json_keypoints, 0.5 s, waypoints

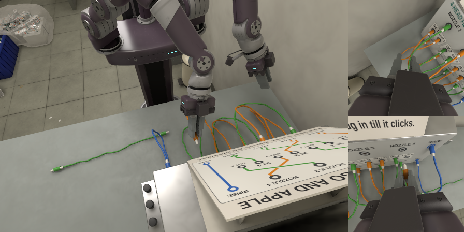R 556 48 1079, 57 -21 -80, -3 -97 23, 14. L 440 354 1094, 38 44 -82, 75 -66 -1, 25. Base. Camera 780 -62 1625, -48 9 -87, 25 97 -4
{"right": {"points": [488.1, 72.6, 1174.7, 556.6, 64.4, 1075.1, 555.6, 31.0, 1083.1]}, "left": {"points": [394.4, 301.8, 1192.3, 456.6, 339.0, 1094.0, 422.8, 369.1, 1094.4]}, "base": [0.0, 0.0, 0.000]}

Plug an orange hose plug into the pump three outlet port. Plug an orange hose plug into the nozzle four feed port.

{"right": {"points": [518.7, 65.3, 1150.7, 587.7, 51.4, 1052.9, 587.7, 31.8, 1057.8]}, "left": {"points": [388.8, 313.5, 1196.5, 448.8, 353.4, 1097.9, 413.6, 381.7, 1098.2]}, "base": [0.1, 0.0, 0.000]}
